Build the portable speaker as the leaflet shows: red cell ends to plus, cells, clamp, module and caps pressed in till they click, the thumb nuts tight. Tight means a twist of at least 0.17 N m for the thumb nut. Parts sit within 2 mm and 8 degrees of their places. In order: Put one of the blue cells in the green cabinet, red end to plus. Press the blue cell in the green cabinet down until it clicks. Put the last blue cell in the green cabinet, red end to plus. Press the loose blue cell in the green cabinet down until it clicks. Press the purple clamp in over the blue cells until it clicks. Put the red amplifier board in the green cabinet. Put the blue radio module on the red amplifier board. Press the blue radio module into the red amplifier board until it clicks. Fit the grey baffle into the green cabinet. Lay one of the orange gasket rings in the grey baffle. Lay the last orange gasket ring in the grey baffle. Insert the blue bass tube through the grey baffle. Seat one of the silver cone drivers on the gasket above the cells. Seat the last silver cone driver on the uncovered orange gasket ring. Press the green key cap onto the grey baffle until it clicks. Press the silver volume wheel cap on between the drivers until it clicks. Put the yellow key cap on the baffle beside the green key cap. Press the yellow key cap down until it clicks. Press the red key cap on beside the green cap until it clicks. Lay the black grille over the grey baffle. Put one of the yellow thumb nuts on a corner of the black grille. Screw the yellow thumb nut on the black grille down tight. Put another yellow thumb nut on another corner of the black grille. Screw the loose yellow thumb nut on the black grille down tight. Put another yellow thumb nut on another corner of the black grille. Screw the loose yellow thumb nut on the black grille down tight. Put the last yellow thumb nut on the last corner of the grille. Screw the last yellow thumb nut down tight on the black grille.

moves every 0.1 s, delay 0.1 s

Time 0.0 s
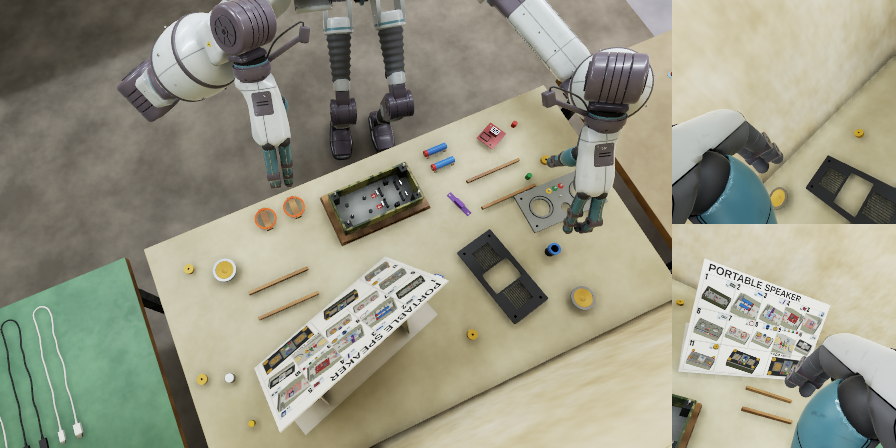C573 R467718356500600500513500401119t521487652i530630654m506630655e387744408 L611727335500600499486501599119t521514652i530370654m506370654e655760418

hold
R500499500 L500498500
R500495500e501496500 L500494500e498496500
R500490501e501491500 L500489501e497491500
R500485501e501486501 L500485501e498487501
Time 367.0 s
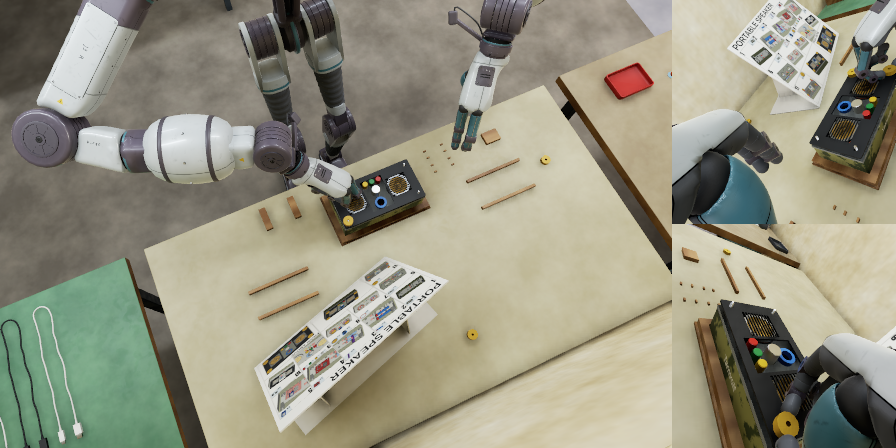C573 R494780353505600497593494464008t523537633i527577635m509555590e352717364 L570750392501600499519500598119t521514652i529371654m506370655e622714521

Rt502497500i499504500
Rt501497500i500504500
Rt497498500i504503500
Rt491500500i510499500
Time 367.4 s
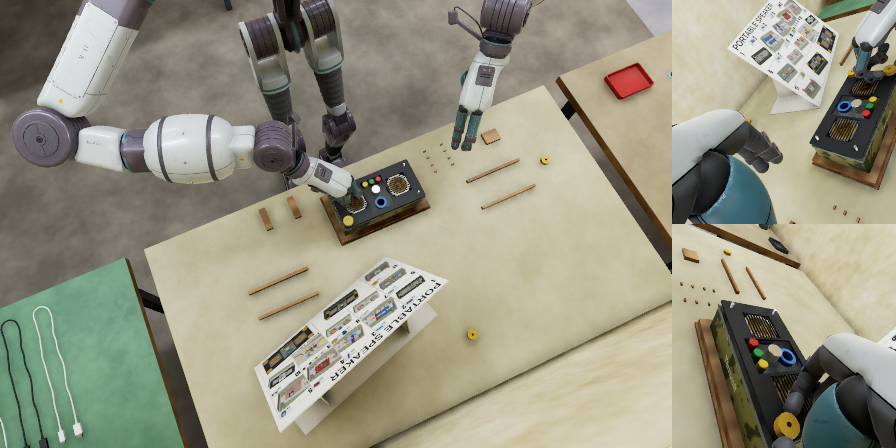C573 R494780354505600497593494464013t523534633i528581636m509555590e353718364 L571750392501600499519501598119t521514652i529371654m506370655e622714521

Rt487503500i513496500
Rt487505500i510494500
Rt494505499i505494499
Rt500506499i499493499
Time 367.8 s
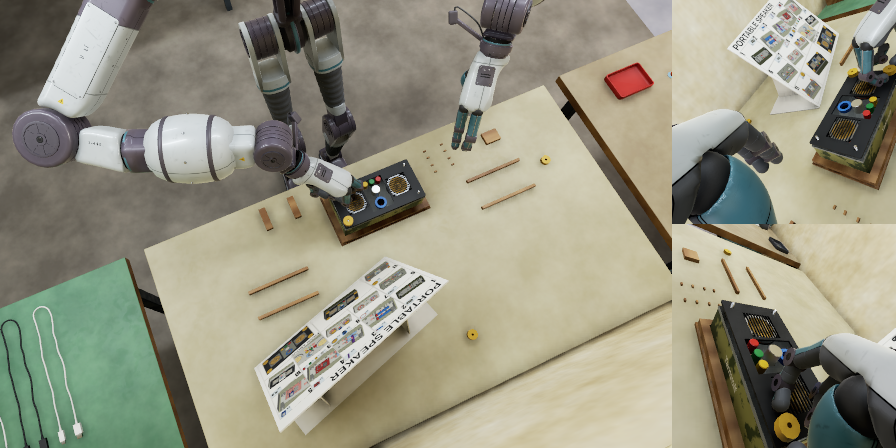C573 R494780354505600497593494464007t509538633i541576636m509555590e353718364 L571750392501600499519501598119t521514652i529371654m506370655e622714521

Rt505507499i496493498
Rt505505500i496495499
Rt504503500
Rt505502499i496498498
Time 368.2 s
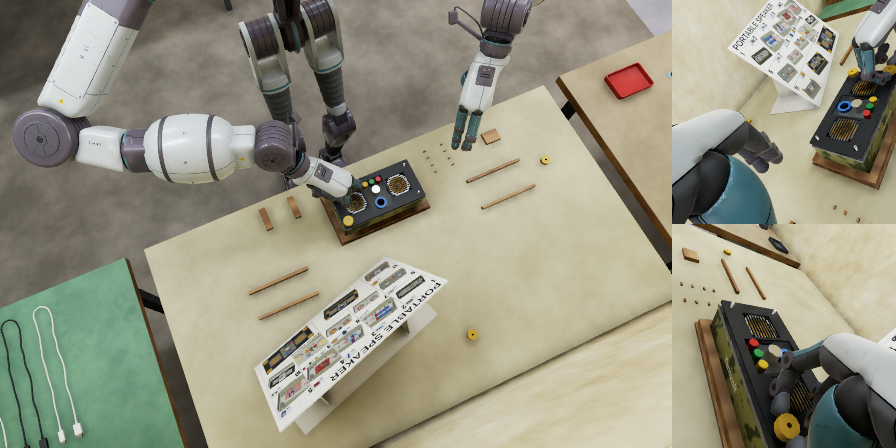C573 R494780354505600496593494464001t512542633i539572635m509555590e353718364 L571750392501600499519501598119t521514652i529371654m506370655e622714521

Rt506501499i495498498
Rt507501499i494499498
Rt508501498i494498498
Rt509502498i495498498
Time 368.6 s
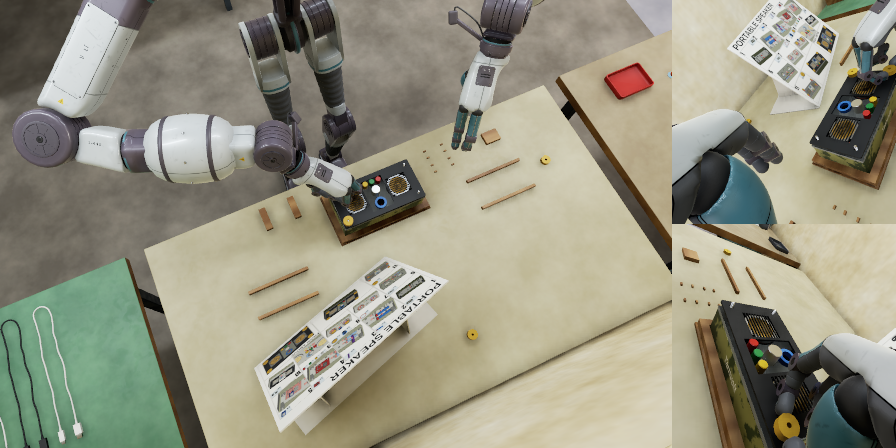C573 R494780353505600497593494464006t516539633i533575636m509555590e353718364 L571750392501600499519500598119t521514652i529371654m506370655e622714521

Rt508503498i495497498
Rt507503498
Rt504499500i497500500
Rt503498500i499503500
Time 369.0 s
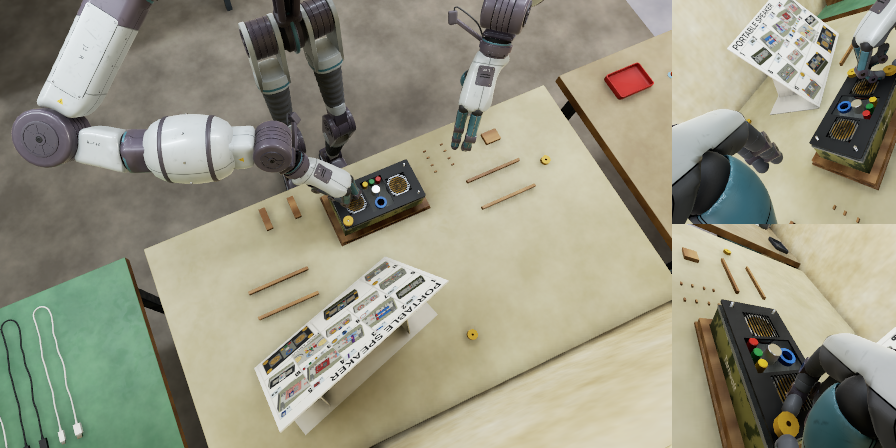C573 R494780353505600497593494464008t523537633i527577636m509555590e352718364 L570750392501600499519500598119t521514652i529371654m506370655e622714521

Rt502497500i500505500
Rt499498499i502503499
Rt493500500i507501500
Rt487502500i511497500
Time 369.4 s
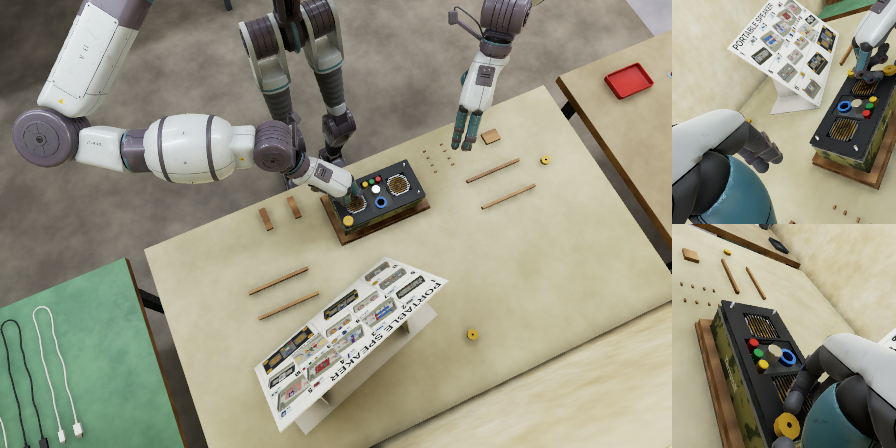C573 R494780354505600497593494464013t522534633i530581635m509555590e353718364 L571750392501600499519501598119t521514652i529371654m506370655e622714521

Rt486504500i512494500
Rt491505500i507494500
Rt498506499i502494499
Rt503507499i497493498
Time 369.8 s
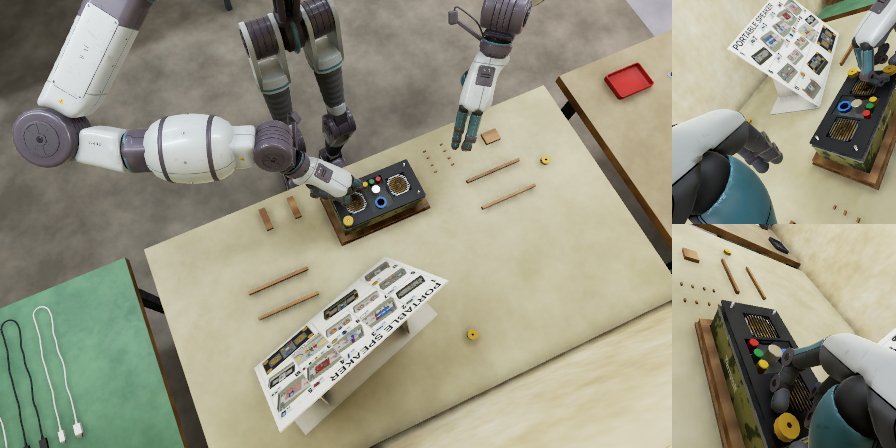C573 R494780354505600496593494464006t509539633i541575635m509555590e353718364 L571750392501600499519501598119t521514652i529371654m506370655e622714521

Rt505506499i496493498
Rt505503500i496496499
hold
Rt506502499i496498498
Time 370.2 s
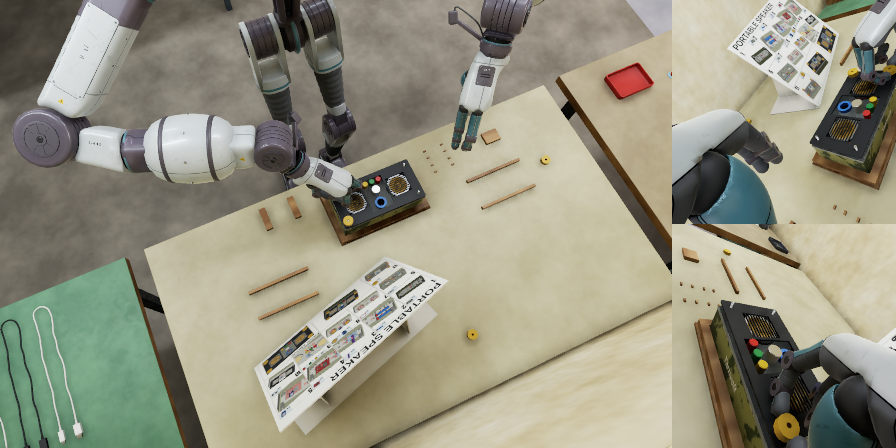C573 R494780353505600496593494464001t512542633i538572635m509555590e353718364 L571750392501600499519501598119t521514652i529371654m506370655e622714521

Rt507501499i495498498
Rt508501498i494499498
Rt509501498i494498498
Rt509502498i494497498
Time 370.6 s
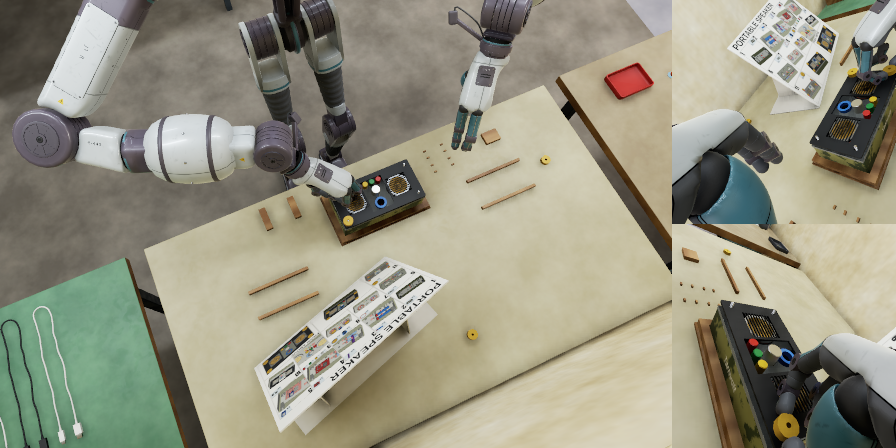C573 R494780353505600497593494464006t517539633i532575635m509555590e353718364 L571750392501600499519500598119t521514652i529371654m506370655e622714521

Rt508503498i495497498
Rt506503499
Rt503498500i499501500
Rt502497500i500504500
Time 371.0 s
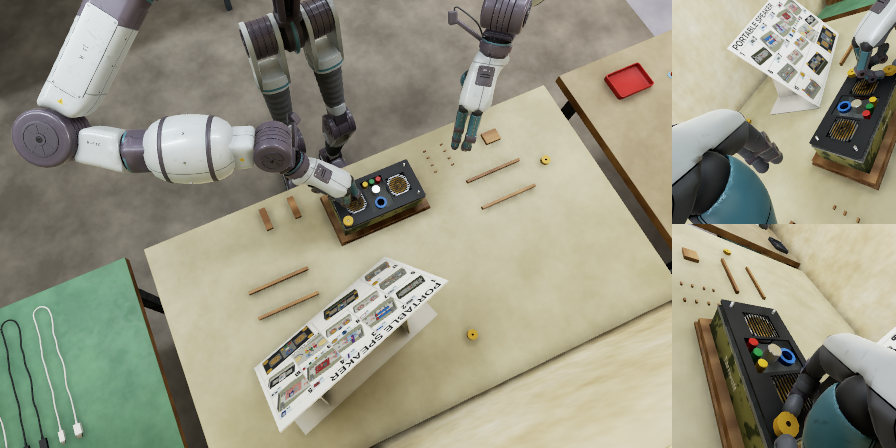C573 R494780353505600497593494464009t524537633i527577635m509555590e352717364 L570750392501600499519500598119t521514652i529371654m506370655e622714521

Rt500497500i501504500
Rt496499500i505502500
Rt489501500i510499500
Rt486503500i512495500
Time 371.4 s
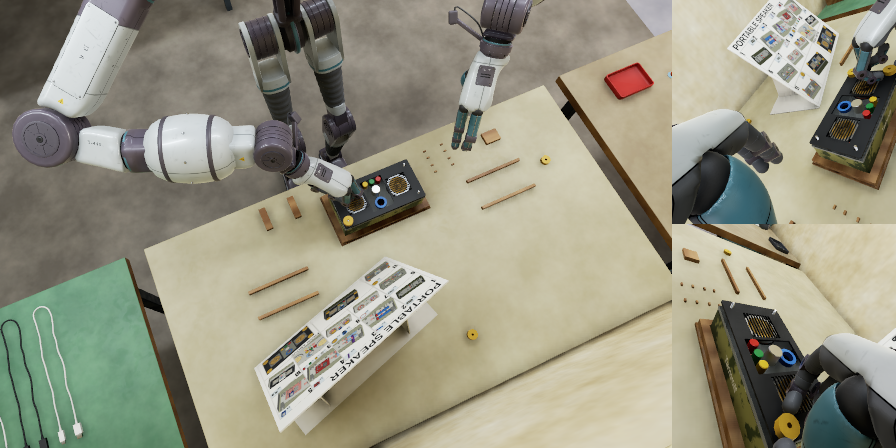C573 R494780354505600497593494464013t522534633i530581636m509555590e353718364 L571750392501600499519501598119t521514652i529371654m506370655e622714521

Rt489505500i509494500
Rt496505499i504494499
Rt502506499i499494499
Rt504507499i496493498
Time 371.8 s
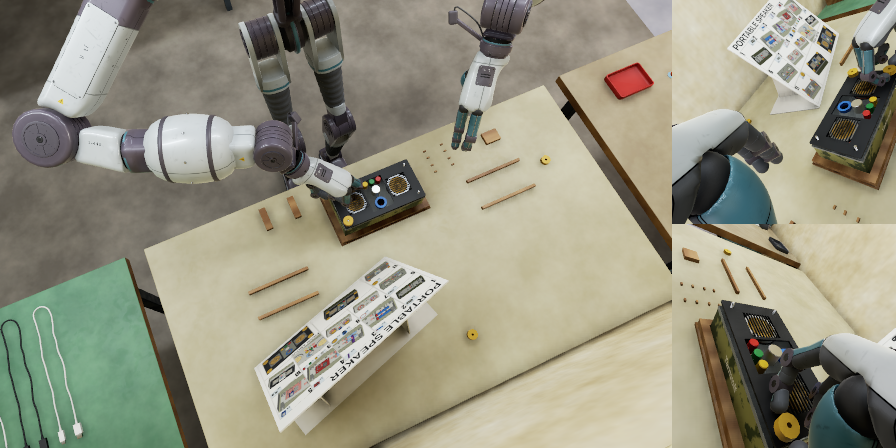C573 R494780354505600497593494464004t510539632i541574635m509555590e353718364 L571750392501600499519501598119t521514652i529371654m506370655e622714521

Rt505505500i496495499
Rt504503500
Rt505502499i496498498
Rt506501499i495498498
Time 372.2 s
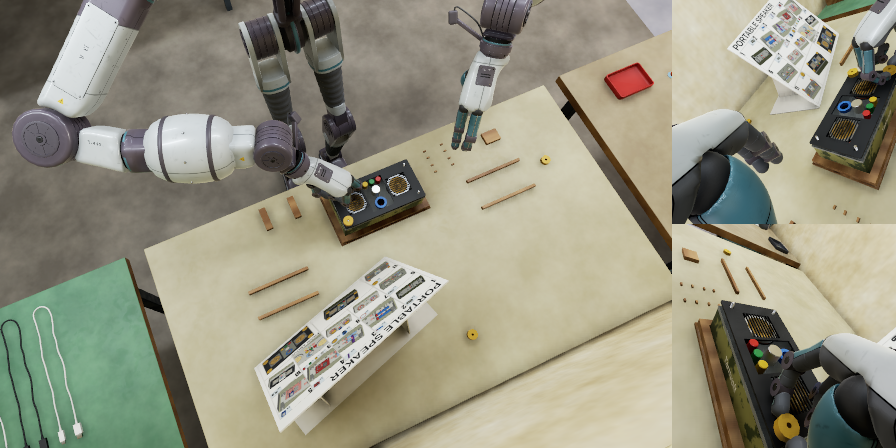C573 R494780354505600496593494464001t512542633i538572636m509555590e353718364 L571750392501600499519501598119t521514652i529371654m506370655e622714521

Rt507501499i494499498
Rt508501498i494498498
Rt509502498i495498498
Rt508503498i495497498
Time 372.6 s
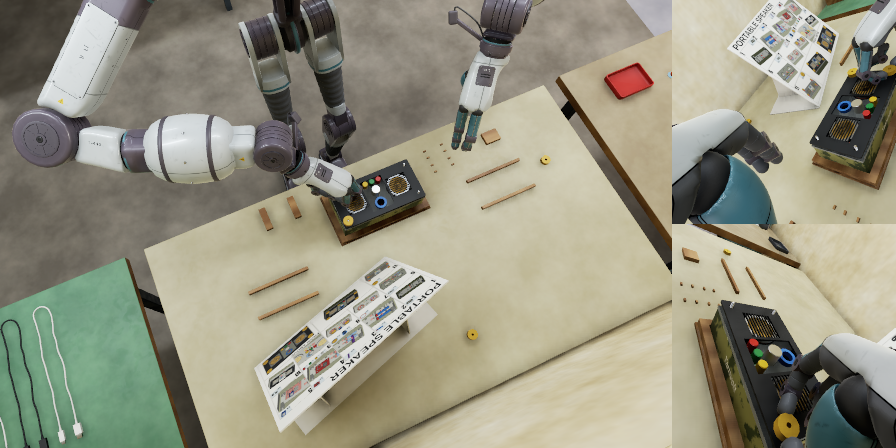C573 R494780353505600496593494464006t518538633i532575636m509555590e353718364 L571750392501600499519500598119t521514652i529371654m506370655e622714521

Rt507503498
Rt503499500i497500500
Rt502498500i499503500
Rt502497500i500505500
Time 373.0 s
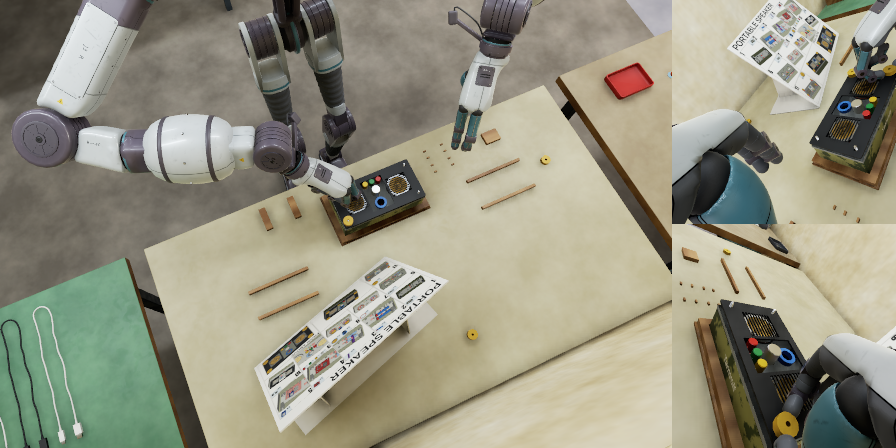C573 R494780353505600497593494464010t523536633i526578636m509555590e352717364 L570750392501600499519500598119t521514652i529371654m506370655e622714521

Rt498498499i503503499
Rt492500500i508500500
Rt487502500i512496500
Rt487504500i511494500
